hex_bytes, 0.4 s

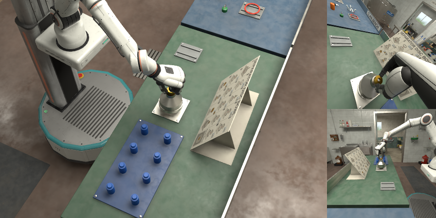R -1 1519 1124, -1 100 2, 98 1 21, 14, tips 20 41 176, 22 89 177, 10 64 89, -15 61 79, -31 59 72. Base. Camera 1671, -2 83 56, 100 2 0

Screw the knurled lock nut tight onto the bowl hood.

7676827E57EE7D1803E427D575881F7EF88F823800800800800800800800800800802802803
